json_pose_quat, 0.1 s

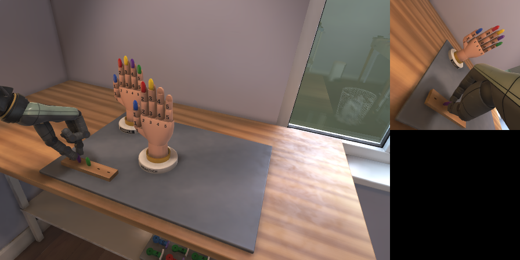R 560 77 819, 5 -35 -93, 99 -11 9, 0, tips 19 47 148, 22 65 150, 8 52 85, -13 49 75. Base. Camera 220 -391 1206, 80 32 -52, 40 -91 6
{"arm": {"position": [0.560, 0.077, 0.819], "rotation": [0.151, 0.737, 0.651, -0.100], "gripper": 0.000, "thumb": [0.019, 0.047, 0.148], "index": [0.022, 0.065, 0.150], "middle": [0.008, 0.052, 0.085], "ring": [-0.013, 0.049, 0.075]}, "base": [0.000, 0.000, 0.000]}

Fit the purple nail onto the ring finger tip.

{"arm": {"position": [0.560, 0.077, 0.823], "rotation": [0.151, 0.738, 0.650, -0.101], "thumb": [0.020, 0.049, 0.148], "index": [0.022, 0.063, 0.149], "middle": [0.008, 0.052, 0.086], "ring": [-0.013, 0.049, 0.076]}}
